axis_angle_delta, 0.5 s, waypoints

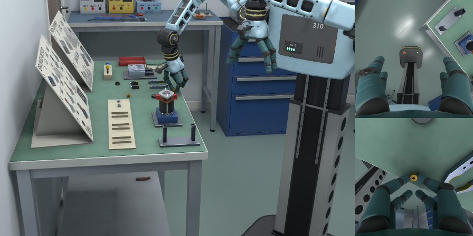R 146 -521 25, -26 4 -97, -16 -99 0, 12, tips 19 -14 131, 19 14 131, -19 11 130, -19 -11 130. L 408 -52 273, 0 0 -100, 0 -100 0, 112, tips 19 66 131, 19 -66 131, -19 -66 131, -19 66 131. Base. Camera 1591 556 657, -74 -55 -40, -60 80 2

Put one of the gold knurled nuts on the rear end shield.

right position: -0.1 0.0 2.6; gripper: 0.0; thumb: 0.0 0.3 -0.1; index: 0.0 -0.5 -0.2; middle: 0.0 -0.1 0.0; ring: 0.0 0.1 0.0
left position: 0.0 0.0 0.0; rotation: -1.00 -0.01 0.00 0.1
base: 0.0 0.0 0.0
